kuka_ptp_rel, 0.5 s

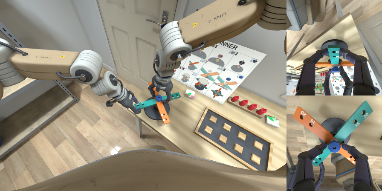R joints 112 1 -128 98 -50 16 -45, 370 -101 116, 0 0 -100, -62 -79 0, 41, tips 0 -29 146, 0 29 147. L joints 85 15 -102 107 -54 -14 10, 344 7 93, 10 -42 -90, 97 23 0, 24, tips 0 20 145, 0 -21 147. Torso joints 532. Base. Camera 90 -4 587, 54 -3 -84, -6 -100 0

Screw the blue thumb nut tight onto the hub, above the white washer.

R: PTP_REL {A1 -0.04, A2 -0.19, A3 0.08, A4 0.16, A5 -0.25, A6 -0.26, A7 -56.00}
R: GRIP(41.3)
L: GRIP(9.2)
